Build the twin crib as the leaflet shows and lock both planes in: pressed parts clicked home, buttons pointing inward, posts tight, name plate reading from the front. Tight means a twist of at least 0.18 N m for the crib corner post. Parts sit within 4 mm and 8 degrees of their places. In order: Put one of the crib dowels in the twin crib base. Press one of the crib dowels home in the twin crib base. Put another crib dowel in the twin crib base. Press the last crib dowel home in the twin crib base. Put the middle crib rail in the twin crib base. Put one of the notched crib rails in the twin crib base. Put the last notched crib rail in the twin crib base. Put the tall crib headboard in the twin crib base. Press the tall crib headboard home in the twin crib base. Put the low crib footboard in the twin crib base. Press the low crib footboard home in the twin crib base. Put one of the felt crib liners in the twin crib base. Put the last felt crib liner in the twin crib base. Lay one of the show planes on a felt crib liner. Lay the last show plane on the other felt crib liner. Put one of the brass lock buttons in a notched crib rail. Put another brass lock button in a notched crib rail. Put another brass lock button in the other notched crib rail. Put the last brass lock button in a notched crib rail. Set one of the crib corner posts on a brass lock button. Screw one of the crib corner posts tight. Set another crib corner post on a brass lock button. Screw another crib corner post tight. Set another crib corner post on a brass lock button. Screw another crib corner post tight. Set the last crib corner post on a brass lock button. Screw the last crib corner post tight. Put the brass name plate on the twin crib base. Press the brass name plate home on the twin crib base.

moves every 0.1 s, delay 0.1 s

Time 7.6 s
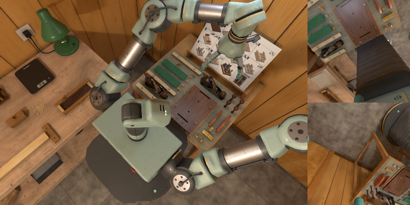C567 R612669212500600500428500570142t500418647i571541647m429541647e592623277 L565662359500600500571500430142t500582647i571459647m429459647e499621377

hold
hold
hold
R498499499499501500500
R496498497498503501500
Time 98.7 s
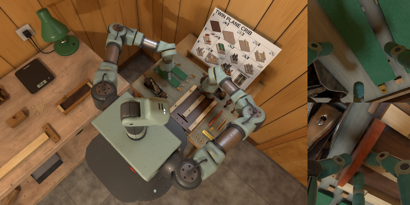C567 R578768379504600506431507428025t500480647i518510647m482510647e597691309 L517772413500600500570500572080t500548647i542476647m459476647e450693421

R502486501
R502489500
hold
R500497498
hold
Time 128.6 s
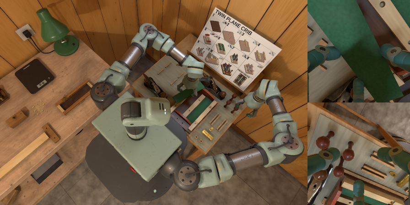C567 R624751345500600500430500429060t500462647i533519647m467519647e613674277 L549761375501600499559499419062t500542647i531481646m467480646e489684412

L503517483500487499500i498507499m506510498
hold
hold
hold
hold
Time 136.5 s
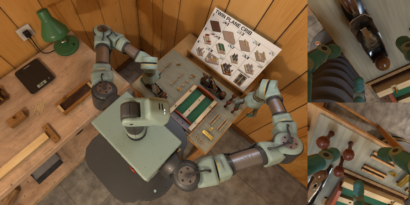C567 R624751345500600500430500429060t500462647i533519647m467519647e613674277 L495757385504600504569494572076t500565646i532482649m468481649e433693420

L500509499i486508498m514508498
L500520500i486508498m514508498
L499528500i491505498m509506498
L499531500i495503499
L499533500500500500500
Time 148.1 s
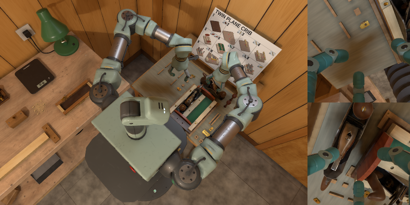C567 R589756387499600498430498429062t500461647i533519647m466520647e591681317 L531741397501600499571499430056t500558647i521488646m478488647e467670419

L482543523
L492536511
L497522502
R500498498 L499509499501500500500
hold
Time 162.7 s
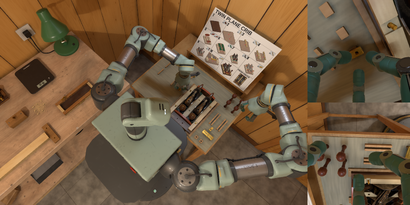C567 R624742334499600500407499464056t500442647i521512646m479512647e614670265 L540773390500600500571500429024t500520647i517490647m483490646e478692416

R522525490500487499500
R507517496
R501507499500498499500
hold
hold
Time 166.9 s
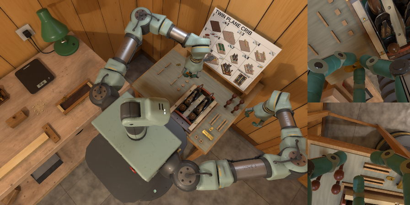C567 R632750331500600500414500449039t500472646i524514647m476514646e615675263 L549727383498600502571503430009t500510645i512494646m487494646e484662412

L555496455504500504500
L555500455504500503500
L553504456504501503500
L548516460504501503500
L541531465503501502500i485505492m515506492
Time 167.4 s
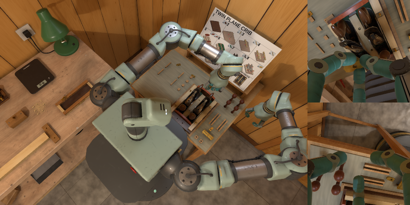C567 R632750331500600500414500449039t500472646i524514647m476514646e615674263 L575726363491599508570512430009t500510645i512494646m487494646e513659390

L528549477503500501500
L515561488
L504567497
L499565500
L498553500
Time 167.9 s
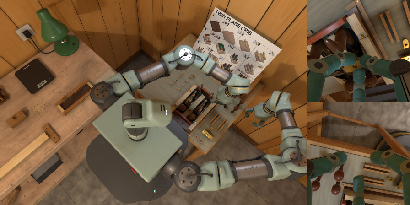C567 R632750331500600500414500449039t500472646i524514647m476514646e615674264 L585751355488599511570516431009t500510645i512494646m487494646e527675374

L498539500
L498521500
hold
hold
hold
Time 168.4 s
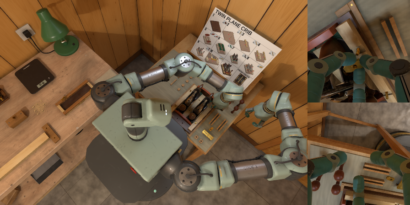C567 R632750330500600500414500449039t500472646i524514647m476514646e615674263 L585765355489599511570516430009t500510645i512494646m487494646e528686372

hold
hold
Lt500493497m516505492
L497498500
hold
hold
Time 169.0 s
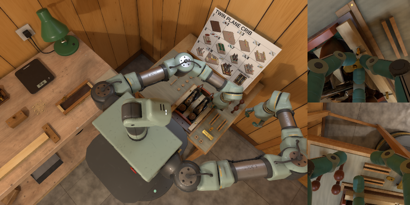C567 R632750331500600500414500449039t500472646i524514647m476514646e615674263 L585765355489599511570516430009t500510645i512494646m488493646e528686372

hold
L499504500499500501500
L499510500498500501500
L499515500498500501500
L498514500499500501500
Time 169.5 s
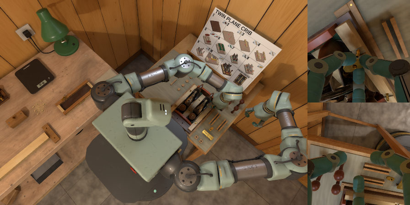C567 R632750331500600500414500449039t500472646i524514647m476514646e615674263 L585766355488599510570516430009t500510645i512494646m488493646e528687372

L498509500
R498498500 L498505500
L498502500
hold
hold
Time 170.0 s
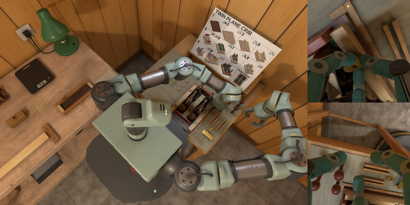C567 R632750331500600500414500449039t500472646i524514647m476514646e615674263 L585771355487599509570516430009t500510645i512494646m488493646e528691370

L498499500i485504492m516506491
hold
hold
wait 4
L498500500
L498501500
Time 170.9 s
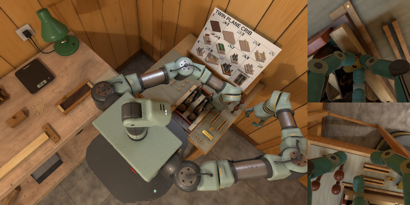C567 R632750331500600500414500449039t500472646i524514647m476514646e615674264 L585772355487599509570516430009t500510645i512494646m488493646e528691370

L498502500
L498502500
hold
hold
hold
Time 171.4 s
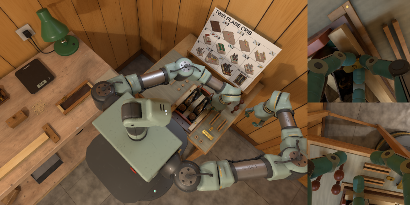C567 R632750331500600500414500449039t500472646i524514647m476514646e615674264 L585773355487599509570516430009t500510645i512494646m488493646e528692370

Lt500496498i488503495m513504494
Lt500499499i496501498m504502498
Lt500501500i501500500m499500500
Lt500502500i502499500m498499500
Lt500503500i503498500m498498500
Lt500504500i504498500m497498500
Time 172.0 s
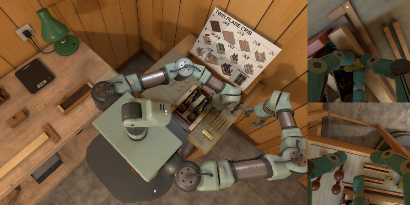C567 R632750331500600500414500449039t500472646i524514647m476514646e615674264 L585773355487599509570516430013t500512646i514493646m485492647e528692370

Lt500507501i505497500m496497500
Lt500506501i502498500m498498500
Lt500505501m499499500
hold
hold
hold
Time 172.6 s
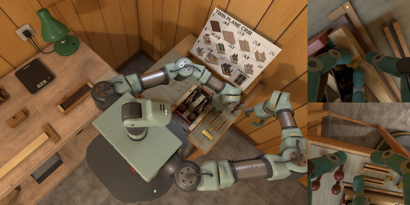C567 R632750331500600500414500449039t500472646i524514647m476514646e615674264 L585773355487599509570516430025t500520647i518490646m482490647e528692370

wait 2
L498495499
L498477499e500490502
L498455500e499476507
L498439503
L495435506
L491439518
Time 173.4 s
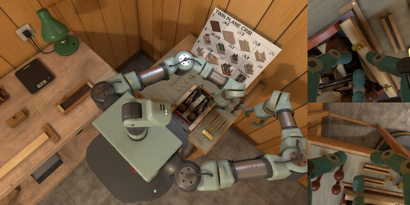C567 R632750331500600500414500449039t500472646i524514647m476514646e615675263 L585757356487599510570516430025t500520647i518490646m482490647e528684373

L486447533
L481464550501500501500
L477480560
L475492565502500501500
L475497567502500501500
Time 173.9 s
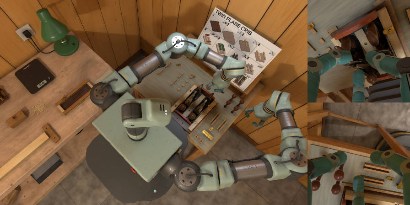C567 R632750331500600500414500449039t500472646i524514647m476514646e615674264 L580740372487599510570517430025t500520647i518490646m482490647e520668385

L475499566502500501500
L475500566502500501500
L475506564
L477516561502500501500
L481535549
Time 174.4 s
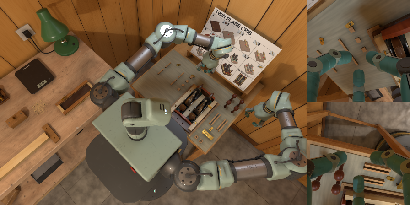C567 R632750331500600500414500449039t500472646i524514647m476514646e615675263 L568740405486598513569519431025t500520647i518490646m482490647e508667398

L486551534
L492561517
L496562507
L498552500
L498539499
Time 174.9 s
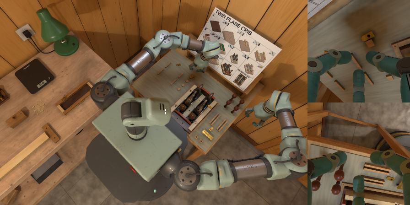C567 R632750331500600500414500449039t500472646i524514647m476514646e615675263 L564765418484598514569521431025t500520647i518490646m482490647e505682401

L498520499
L497508500
hold
hold
hold
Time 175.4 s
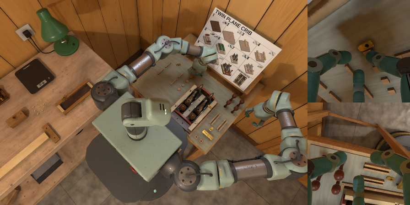C567 R632750331500600500414500449039t500472646i524514647m476514646e615674263 L564773417485598514569521431025t500520647i517490646m482490647e506690399

L496505503
L493513506501500499500
L492518507
L493517505
L496511502
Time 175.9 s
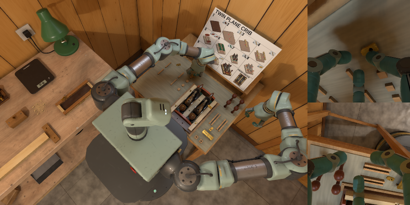C567 R632750331500600500414500449039t500472646i524514647m476514646e615675263 L562778420485598515569521431025t500520647i517490646m482490647e506692400

L497507500
hold
L498501499
hold
Lt500501500
hold
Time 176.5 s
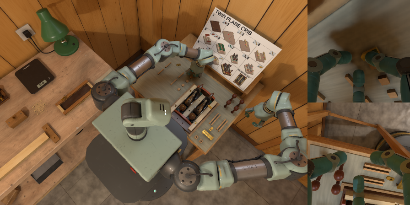C567 R632750331500600500414500449039t500472646i524514647m476514646e615675263 L562781420486598515569521431024t500519646i517490646m482490647e506695399

Lt500502501
hold
Lt500503501
hold
Lt500503501
L499499498
L500499497t500503502
L502499495
L504500493t500504502
L505500492
L506500491
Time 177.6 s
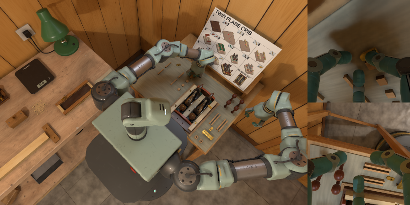C567 R632750331500600500414500449039t500472646i524514647m476514646e615675263 L563781419486598515569521431024t500519646i517490646m482490647e507695398

L505500492
L505500492
L504500493t500505501
L503500494
hold
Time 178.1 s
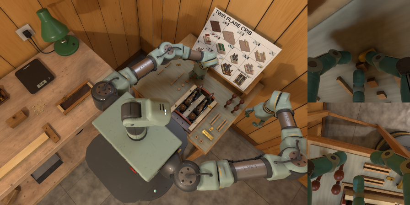C567 R632750331500600500414500449039t500472646i524514647m476514646e615675263 L566781416486598515569521431024t500520646i518490646m482490647e510696395

L499498497
L498494498t500504502
L498488498
L500480497t500500501
L503476495t500497499
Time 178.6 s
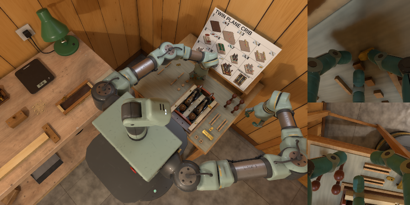C567 R632750331500600500414500449039t500472646i524514647m476514646e615675263 L567780415486598515569521431027t500524648i517490646m482490647e510695395

L502481495t500496498
hold
hold
hold
hold
hold
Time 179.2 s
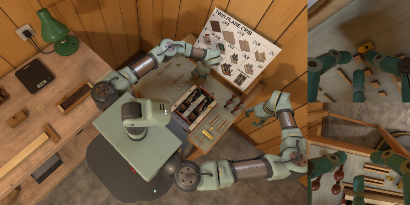C567 R632750331500600500414500449039t500472646i524514647m476514646e615675263 L568773413486598515569521431025t500520646i517490646m482490647e511690395

Le501507497
L498499498
hold
hold
hold
L497497491492496492500
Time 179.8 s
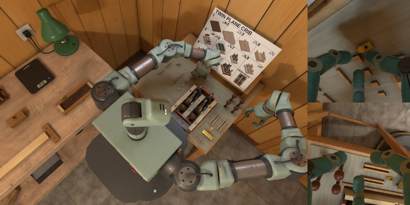C567 R632750331500600500414500449039t500472646i524514647m476514646e615674263 L568773413486598515569521431025t500520646i517490646m482490647e510691395

L496496484486493484500
L495495487486493485500
L496496493
hold
hold
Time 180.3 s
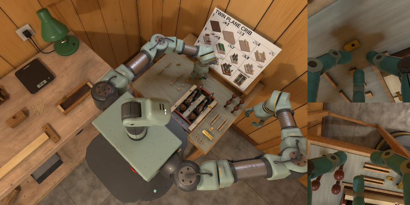C567 R632750331500600500414500449039t500472646i524514647m476514646e615674263 L568772409500600500576500435025t500520646i517490646m482490647e500692404

hold
hold
hold
Lt500503501i503498501m497498501
Lt500518506i516491505m485491505
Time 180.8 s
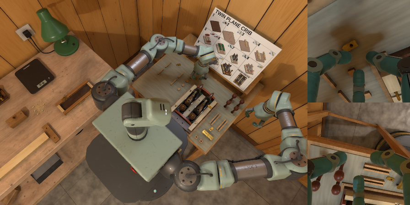C567 R632750331500600500414500449039t500472646i524514647m476514646e615675263 L568772408500600500576500435025t500520646i517490646m482490647e500692404

Lt500540506i535480505m466480505
Lt500551500i546474500m454474500
Lt500543495i540477496m460477496
Lt500526494i524486494m475486494
hold
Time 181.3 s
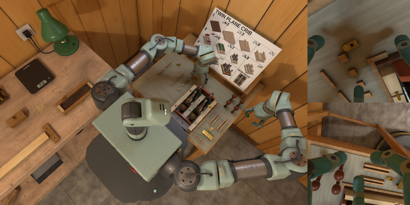C567 R632750331500600500414500449039t500472646i524514647m476514646e615675263 L568772408500600500576500435124t500571650i560465650m440465651e500692404

hold
Lm499499499
hold
L500502501t500487500i492504500m507504500
L503508503t500487500i489506500m510506500
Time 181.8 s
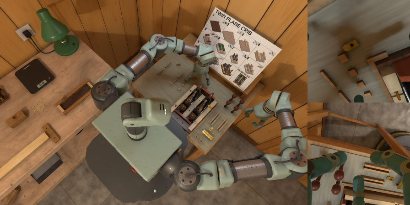C567 R632750331500600500414500449039t500472646i524514647m476514646e615675263 L568772408500600500576500435142t500582647i571459646m429459647e500692404

L505512504t500489500i490506500m510506500
L505513505t500493500i490506500m509505500
L503509504t500494500i490506500m510505500
Li490506500m510506500
L499500500t500495500i490506500m509506500
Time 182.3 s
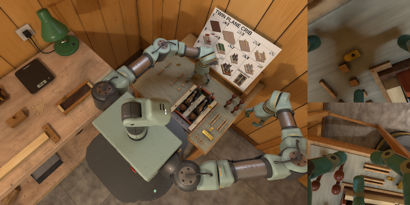C567 R632750331500600500414500449039t500472646i524514647m476514646e615675263 L571778410500600500576500435114t500566647i555468647m443467647e504696400

Lt500494500i490506500m509506500
Lt500492500i490506500m510506500
Lt500492499i490506497m510505499
Lt500491500i490506493m510505496
Lt500491499i490506489m510506491
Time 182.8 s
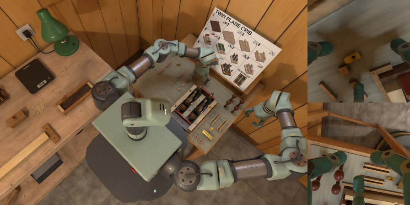C567 R632750331500600500414500449039t500472646i524514647m476514646e615674263 L571778410500600500576500435085t500556647i540477646m458476647e504697400

L499498500t500491500i489506489m512507487
Lt500489494i490506492m510506489
Lt500488491i490505496m510506494
Lt500488488i492505498m509505498
Lt500488491i495503500m505503500
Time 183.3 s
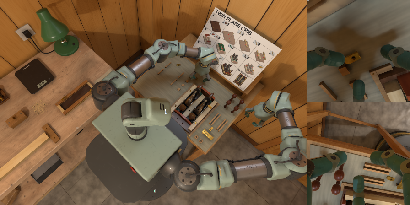C567 R632750331500600500414500449039t500472646i524514647m476514646e615675263 L571778411500600500576500435049t500540642i524486633m474485633e504697400

Lt500491495i496502500m505503500
Lt500493498
Lt500495499
Lt500495500
Lt500495500
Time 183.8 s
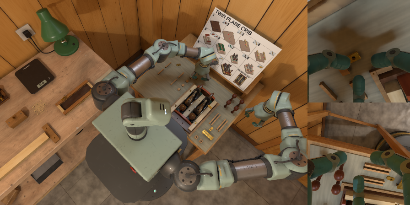C567 R632750331500600500414500449039t500472646i524514647m476514646e615675263 L571778411500600500576500435030t500526633i518489633m481489633e504697400

Lt500496499i498502498m503501498
Lt500500499i500501500m501500500
L498501499t500498499i496502498m504502498
L498509499t500499501i501499501m499500501
L498518499t500499501
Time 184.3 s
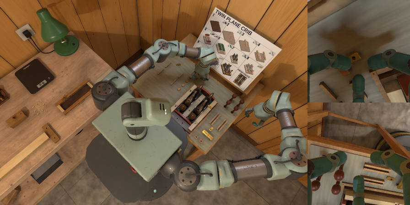C567 R632750331500600500414500449039t500472646i524514647m476514646e615675263 L571778411500600500576500435024t500522632i517491632m483490632e504697400

L497522499i502499501
L497520500
L498511500
L498504499
hold
